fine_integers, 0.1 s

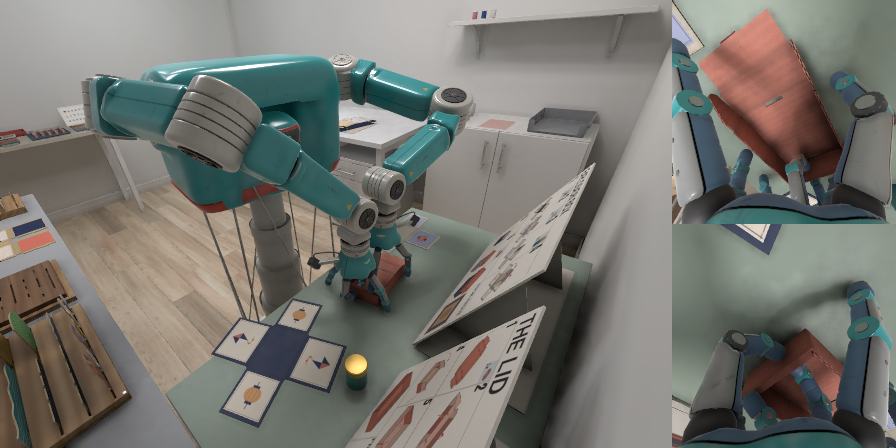R 381 -2 7, 0 0 -100, -25 97 0, 2, tips 0 -7 110, 78 0 121, 0 8 110, -79 0 120. L 373 90 29, 1 -1 -100, 88 48 0, 112, tips 0 63 123, 96 0 109, 0 -62 123, -94 0 110. Base. Camera 760 -350 508, -67 53 -52, 65 76 -5
38067,-234,736,3956,-31113,48,164,0,-708,10996,7777,0,12089,0,796,11011,-7887,0,12002,37271,8955,2915,15988,26869,-111,11175,0,6278,12325,9576,0,10902,0,-6238,12348,-9400,0,11042,0,0,0

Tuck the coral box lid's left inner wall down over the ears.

38034,-251,499,3958,-31068,80,0,0,298,10177,7508,0,12220,0,-785,9693,-7620,0,12120,37241,9245,2657,16184,27189,251,11184,0,6205,12324,9641,0,10872,0,-6194,12338,-9800,0,10742,2,2,-5
